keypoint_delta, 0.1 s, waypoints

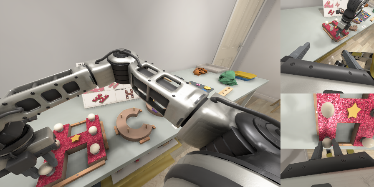R -285 335 123, 0 100 0, 75 0 67, 31. L -449 183 -95, 23 56 80, 96 0 -28, 110. Base. Head -44 32. Camera 404, 0 52 85, 100 0 0

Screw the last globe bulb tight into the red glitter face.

R499501500497500514504500487 L501500500498500501497500499 B500500500 E499500
